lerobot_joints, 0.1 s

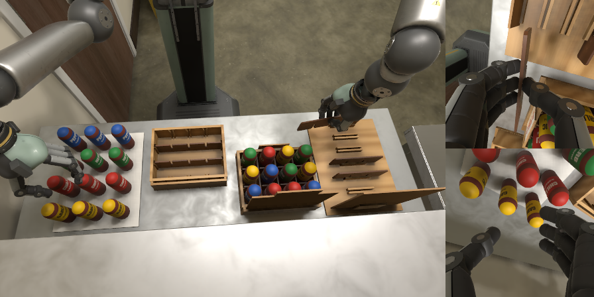R joints 32 -8 25 87 -21 -106 -126, 649 -273 213, 22 18 -96, -59 81 1, 48, tips 0 -33 145, 23 32 146, 0 32 146, -23 32 146. L joints 88 52 -116 80 -71 10 -55, 494 412 139, -18 -2 -98, 98 12 -18, 0, tips 0 10 144, 23 -6 146, 0 -6 146, -23 -6 146. Torso joints 930. Base. Camera 832 68 769, -39 4 -92, 8 100 1
{"right_j1.pos": 32.2, "right_j2.pos": -8.3, "right_j3.pos": 25.1, "right_j4.pos": 87.3, "right_j5.pos": -20.6, "right_j6.pos": -106.2, "right_j7.pos": -126.3, "right_grip.pos": 38, "right_thumb_x.pos": 0.0, "right_thumb_y.pos": -33.3, "right_thumb_z.pos": 144.6, "right_index_x.pos": 23.0, "right_index_y.pos": 32.0, "right_index_z.pos": 146.3, "right_middle_x.pos": 0.0, "right_middle_y.pos": 32.0, "right_middle_z.pos": 146.3, "right_ring_x.pos": -23.0, "right_ring_y.pos": 32.0, "right_ring_z.pos": 146.3, "left_j1.pos": 88.4, "left_j2.pos": 52.5, "left_j3.pos": -116.3, "left_j4.pos": 80.4, "left_j5.pos": -71.1, "left_j6.pos": 9.6, "left_j7.pos": -54.8, "left_grip.pos": 0, "left_thumb_x.pos": 0.0, "left_thumb_y.pos": 9.9, "left_thumb_z.pos": 143.9, "left_index_x.pos": 23.0, "left_index_y.pos": -5.5, "left_index_z.pos": 146.2, "left_middle_x.pos": 0.0, "left_middle_y.pos": -5.8, "left_middle_z.pos": 146.0, "left_ring_x.pos": -23.0, "left_ring_y.pos": -6.0, "left_ring_z.pos": 146.0, "t1.pos": 929.7, "forward.pos": 0.0, "left.pos": 0.0, "turn_left.pos": 0.0}

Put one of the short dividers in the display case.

{"right_j1.pos": 32.1, "right_j2.pos": -8.2, "right_j3.pos": 25.1, "right_j4.pos": 87.2, "right_j5.pos": -20.7, "right_j6.pos": -106.0, "right_j7.pos": -126.3, "right_grip.pos": 38, "right_thumb_x.pos": 0.0, "right_thumb_y.pos": -33.3, "right_thumb_z.pos": 144.7, "right_index_x.pos": 23.0, "right_index_y.pos": 32.4, "right_index_z.pos": 147.1, "right_middle_x.pos": 0.0, "right_middle_y.pos": 32.4, "right_middle_z.pos": 147.1, "right_ring_x.pos": -23.0, "right_ring_y.pos": 32.4, "right_ring_z.pos": 147.1, "left_j1.pos": 87.5, "left_j2.pos": 51.7, "left_j3.pos": -112.7, "left_j4.pos": 87.1, "left_j5.pos": -71.4, "left_j6.pos": 8.1, "left_j7.pos": -37.1, "left_grip.pos": 0, "left_thumb_x.pos": 0.0, "left_thumb_y.pos": -13.8, "left_thumb_z.pos": 130.0, "left_index_x.pos": 23.0, "left_index_y.pos": 8.0, "left_index_z.pos": 139.7, "left_middle_x.pos": 0.0, "left_middle_y.pos": 6.6, "left_middle_z.pos": 139.6, "left_ring_x.pos": -23.0, "left_ring_y.pos": 6.5, "left_ring_z.pos": 139.5, "t1.pos": 931.4, "forward.pos": 0.0, "left.pos": 0.0, "turn_left.pos": 0.0}
